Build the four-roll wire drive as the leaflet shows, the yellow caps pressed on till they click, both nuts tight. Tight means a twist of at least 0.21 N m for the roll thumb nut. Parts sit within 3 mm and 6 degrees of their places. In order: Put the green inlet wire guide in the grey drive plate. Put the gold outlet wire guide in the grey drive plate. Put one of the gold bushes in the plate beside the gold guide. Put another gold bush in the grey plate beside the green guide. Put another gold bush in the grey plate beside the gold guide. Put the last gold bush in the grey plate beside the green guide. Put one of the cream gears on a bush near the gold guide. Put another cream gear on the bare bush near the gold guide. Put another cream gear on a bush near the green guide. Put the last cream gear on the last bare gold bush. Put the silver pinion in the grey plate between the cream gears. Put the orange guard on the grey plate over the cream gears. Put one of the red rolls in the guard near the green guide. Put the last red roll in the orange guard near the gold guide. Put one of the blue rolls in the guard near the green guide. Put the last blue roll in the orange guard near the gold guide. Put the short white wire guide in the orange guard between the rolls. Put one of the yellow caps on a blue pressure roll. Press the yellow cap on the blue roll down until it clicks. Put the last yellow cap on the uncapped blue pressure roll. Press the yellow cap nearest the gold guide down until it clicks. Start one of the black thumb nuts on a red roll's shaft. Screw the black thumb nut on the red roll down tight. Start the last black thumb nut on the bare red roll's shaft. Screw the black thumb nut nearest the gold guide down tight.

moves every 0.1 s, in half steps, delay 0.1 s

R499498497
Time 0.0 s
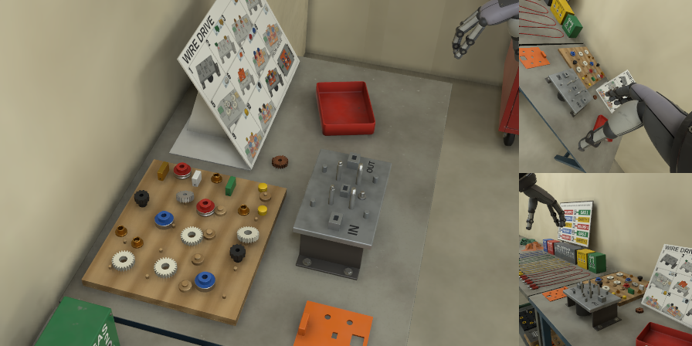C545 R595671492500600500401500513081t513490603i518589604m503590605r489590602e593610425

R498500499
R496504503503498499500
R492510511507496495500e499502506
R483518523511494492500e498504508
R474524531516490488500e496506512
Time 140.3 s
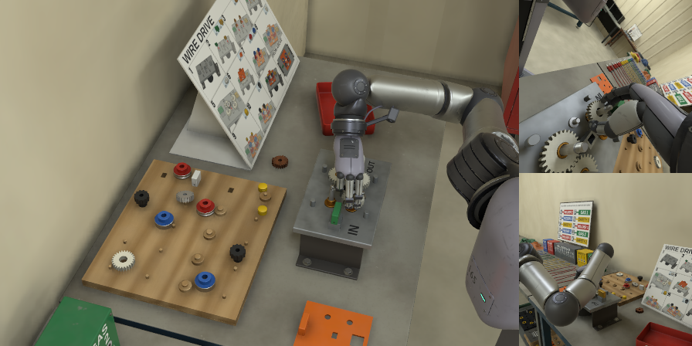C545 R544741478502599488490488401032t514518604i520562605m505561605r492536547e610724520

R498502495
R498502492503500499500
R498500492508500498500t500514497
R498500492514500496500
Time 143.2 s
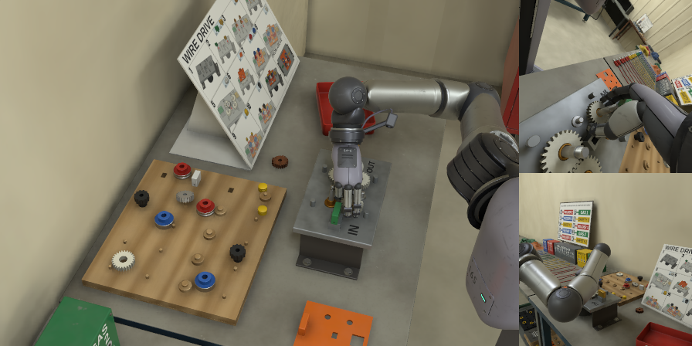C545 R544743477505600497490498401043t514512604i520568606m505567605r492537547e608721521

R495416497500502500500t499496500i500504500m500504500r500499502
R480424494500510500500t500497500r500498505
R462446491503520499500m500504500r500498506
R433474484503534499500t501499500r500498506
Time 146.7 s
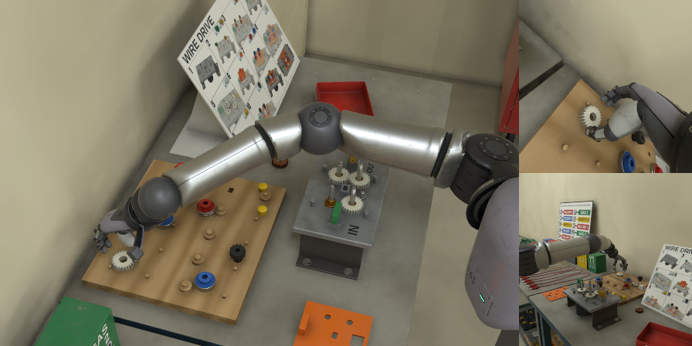C545 R436756457500600500410500544051t513508604i520571606m505571605r492534555e526698476

hold
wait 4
R500512500t500503500m500499500
R500526500t500508500i499498500m500497500r500500499
R502532501t500502500i499500500m500499500r500499500
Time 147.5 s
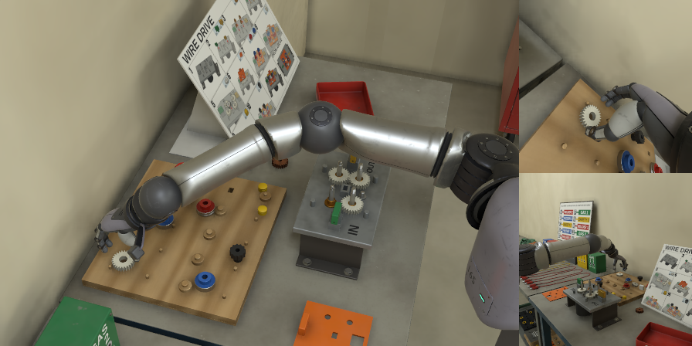C545 R436756457500600500410500544051t513508604i520571606m505571605r492534555e526698476

R502526501t500507500i500497500m500497500r500500499
R503514499499502502500t500498500m500499500r500500501
hold
R502500496
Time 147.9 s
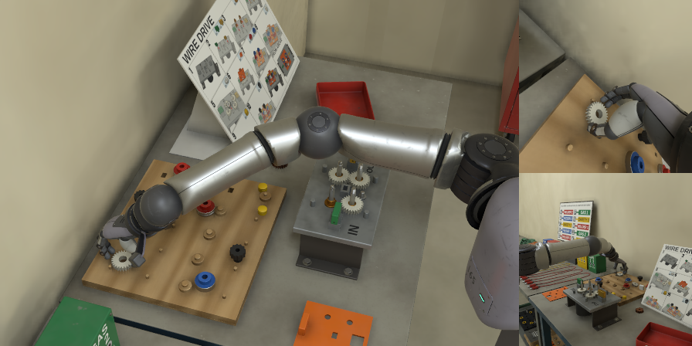C545 R436761458500600500410500544042t513514604i520569606m505568605r492534555e526700476

Rt500504500i500496500m500496500
Ri500495500m500495500
hold
Rt500504500i500494500m500495500
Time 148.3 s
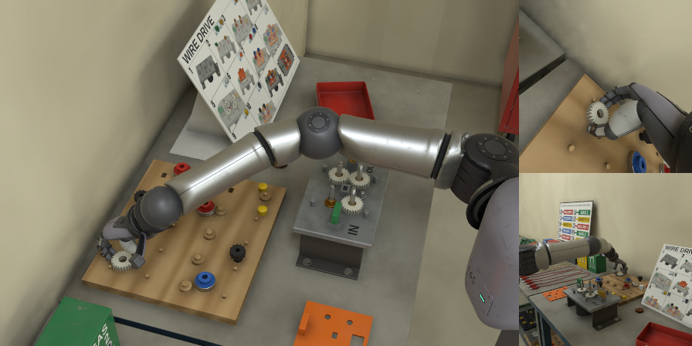C545 R436762458500600500411500545039t513514604i520566606m505565605r492534556e526700476

Ri500497500m500498500r500500499
Rt500509499i499495499m500496499r500500497
Rt501515497i499494498m500495498
Rt501514497
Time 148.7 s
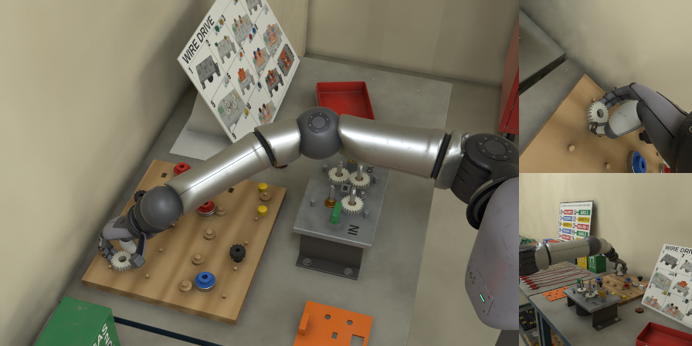C545 R436762458500600500411500545034t513516605i520563606m505563605r492534555e526700476

Rt501515497i499492499m500493499r500500498
Rt501514497r500500498
Rm500493498r500500498
Rt501513497m500493498r500500498
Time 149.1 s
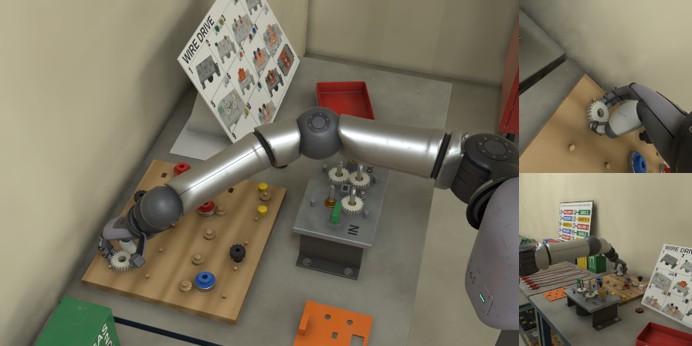C545 R436762458500600500411500545032t513518604i520563605m505562605r492534552e526700476

Rt501510498i500494499m500495498r500500498
Rm500495499r500500498
R503494499t501512498i500493499r500501498
R503476499t501514497m500494498r500501498
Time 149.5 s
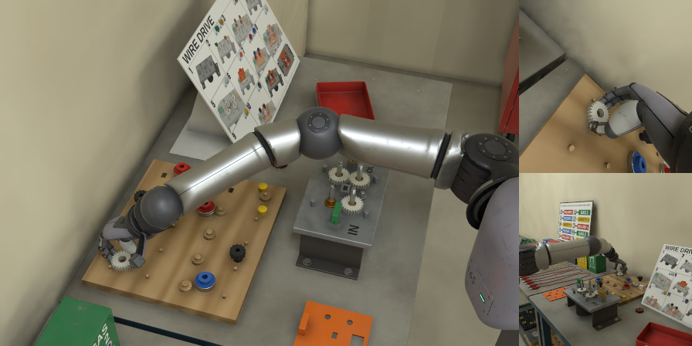C545 R436762458500600500411500545032t513517604i520562606m505562605r492534549e526700476

R504452500500498500500m500493498
R517428502500492500500r500501499
R535418507500484500500r500501499e528456558
R565426515500472500500e549462595
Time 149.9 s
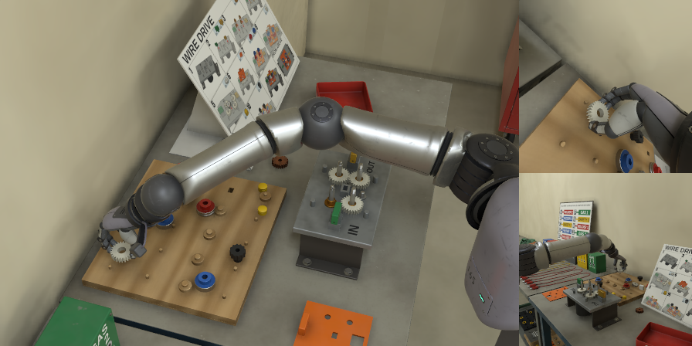C545 R437753458500600500409500542032t513517604i521562606m505562605r492535548e527696478

R592440520500460500500
R612454524500450500500i498492498m500495499
R619462523500446500500
R624466524501444498500
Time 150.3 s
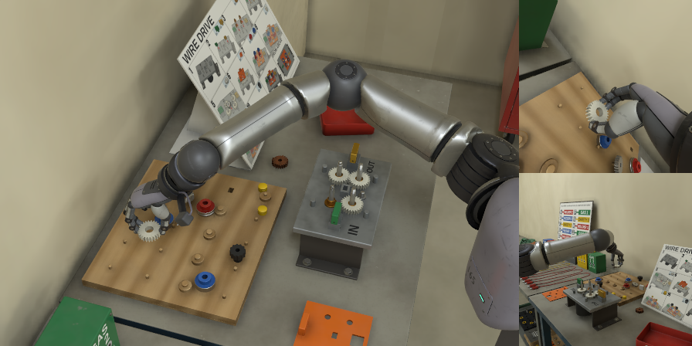C545 R453743462499600500402499519031t513518604i520562605m505561605r492536547e537690496

R623468525501444498500
R623468525501442498500
R621468524499442497500
R621470524499442497500
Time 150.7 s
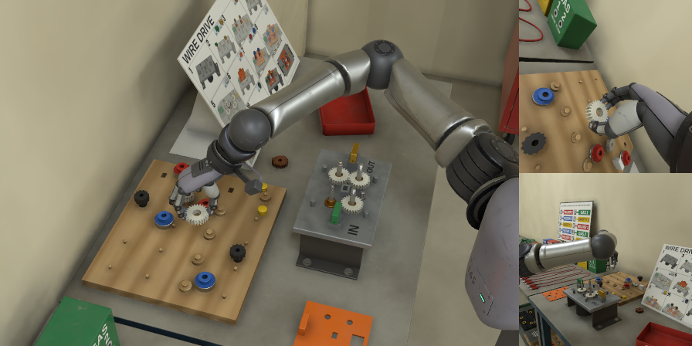C545 R472738466499600500401499489031t513518604i520562605m505561605r492536547e556692514

R621470524499444497500
R623472525501444498500
R623472525501442498500
R622476527501442498500e592560515
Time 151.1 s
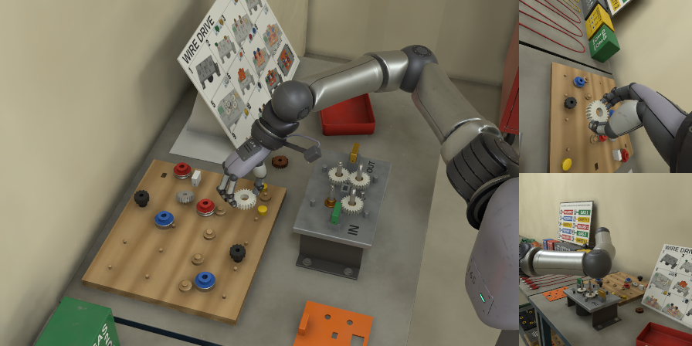C545 R496732471499600500412499452031t513518604i520562605m505561605r492536547e575701523

R622480527499442497500e589556507
R624484528499442497500
R622486527501442498500
R612490524501448498500
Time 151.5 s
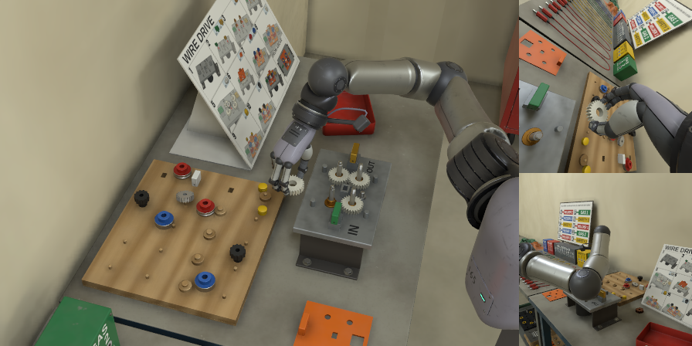C545 R518729476499600500434499425031t513518604i520562605m505561605r492536547e591712525

R594496519501454498500
R566508513499468497500
R537516507499480497500
R517516502
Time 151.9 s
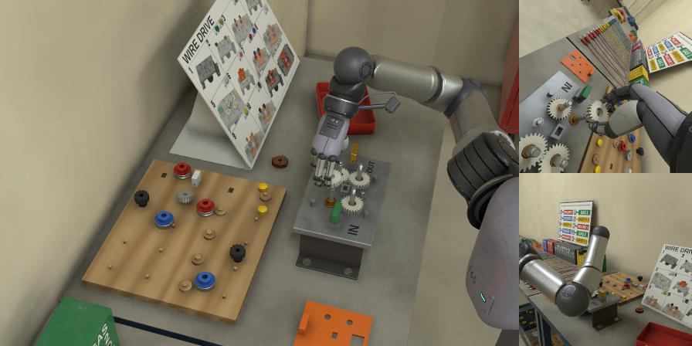C545 R533729480499600500455499411031t513518604i520562605m505561605r492536547e602720523

hold
hold
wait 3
R496500498
hold
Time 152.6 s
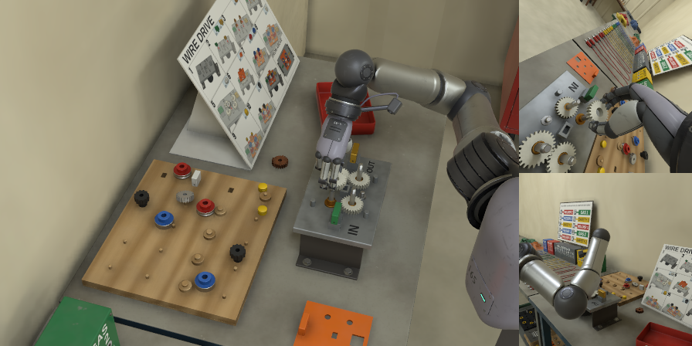C545 R535730480500600500457500410031t513518604i520562605m505561605r492536547e604721522

hold
hold
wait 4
R498506499498498499500
R497516501494496499500
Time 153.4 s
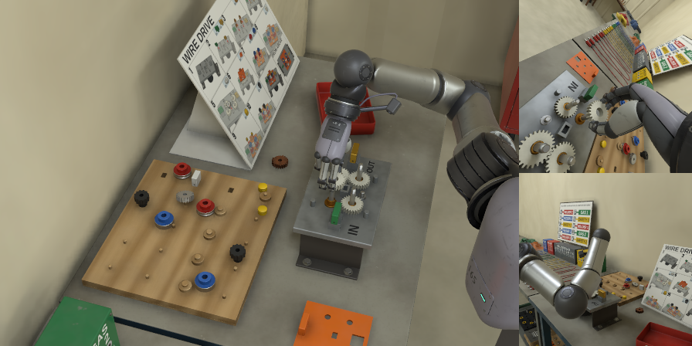C545 R534731480500600500457500410031t513518604i520562605m505561605r492536547e603721522

R498534504488496501500
R500546504486498501500
R502548505485500503500
R501540503486500504500
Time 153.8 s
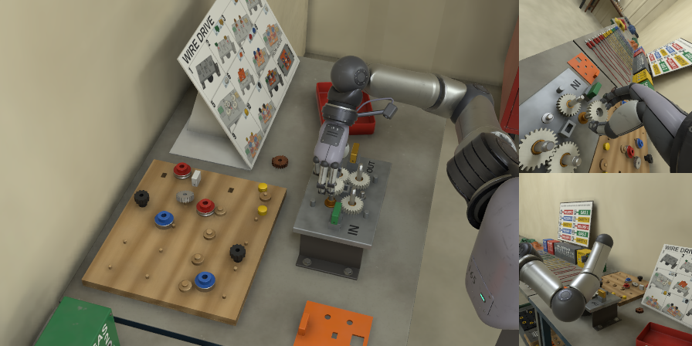C545 R534736480500600494459494409031t513518604i520562605m505561605r492536547e606723521

R500528500
R500516500496500503500
R499508497
R498504495
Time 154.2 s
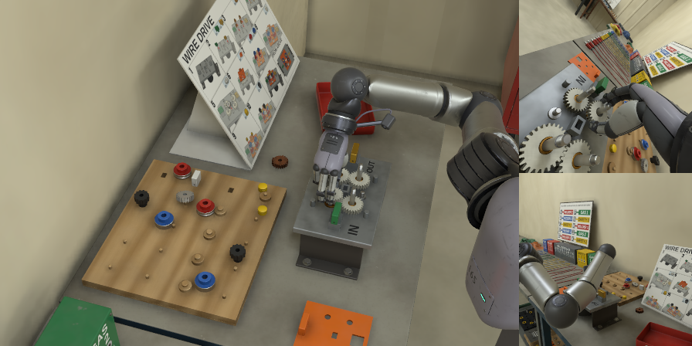C545 R534742481498599488459488409031t513518604i520562605m505561605r492536547e610726519

R498502492504500497500
R498502492508500498500
R498502492514500496500
R498500495516500495500
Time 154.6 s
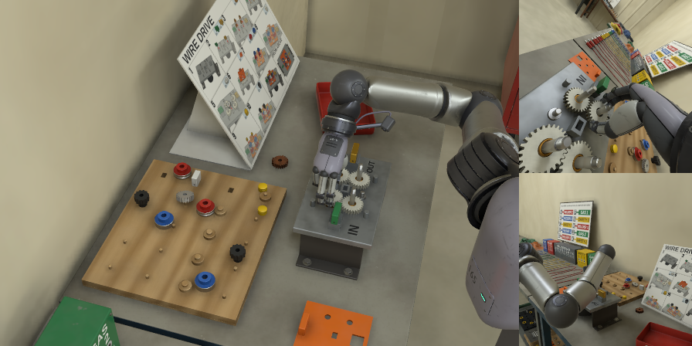C545 R534742480498599489459490409031t513517604i520562605m505561605r492536547e610725520

R499500497514500496500
R499500497508500498500
R500500500
R500500500503500499500
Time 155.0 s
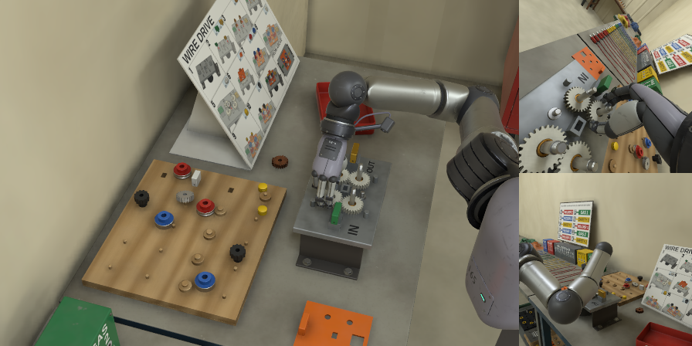C545 R534743480501600497459498409031t513518604i520562605m505561605r492536547e608723521

hold
hold
R499498497
R499500497
